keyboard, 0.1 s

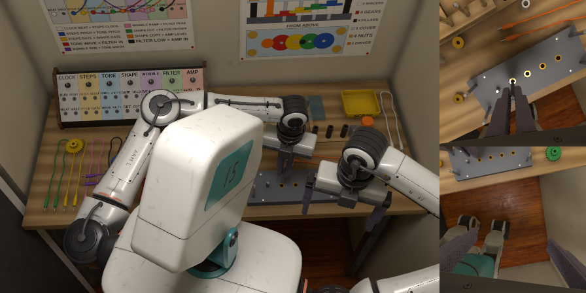R 230 909 441, 0 100 0, 95 0 -30, 128. L 146 1074 659, 0 100 0, 95 0 -30, 8. Base. Camera 1178, -2 82 57, 100 3 0

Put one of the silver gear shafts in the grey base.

L> f3 x8
